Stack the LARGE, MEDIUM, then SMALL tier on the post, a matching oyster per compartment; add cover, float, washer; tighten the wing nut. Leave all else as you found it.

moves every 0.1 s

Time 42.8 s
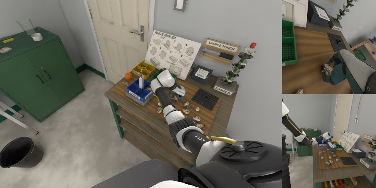C549 R558665387498600500599502510024t515517624i515568625m506543571r490540563l479539557e541618303 E476549

Rm500500497r500500497l501500498
Rt501512498m500500497l500500498
R499492498i502488497m500500497r500500497l500500498
R497480498m500500497r500500497l500500498
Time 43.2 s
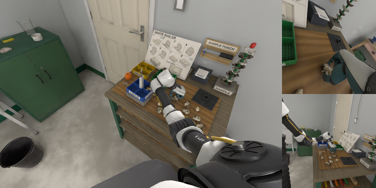C549 R558664387498600500599502510023t515517624i515568626m507543567r490540560l479539555e541618303 E476549

R486469497m500500497l500501498
R469463495m500500497r500501497l500501498
R452463492500501499500
R442465491
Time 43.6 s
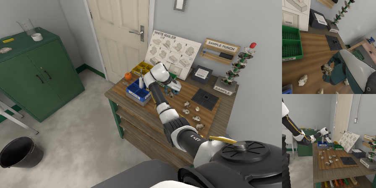C549 R548653385498600500600502510024t515517624i515568625m507544564r490541558l479540552e535618304 E476549

R436470492m500501499r499501499l500501499
R433476494
R431483497
R430490499m500501499r500501499l500501499
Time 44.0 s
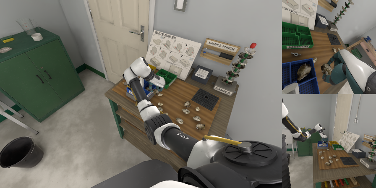C549 R520643383499600500600501509024t515517624i515568625m507544563r490542557l478541551e517613305 E476549

R436496501
R447500503
R464501502
R483500501
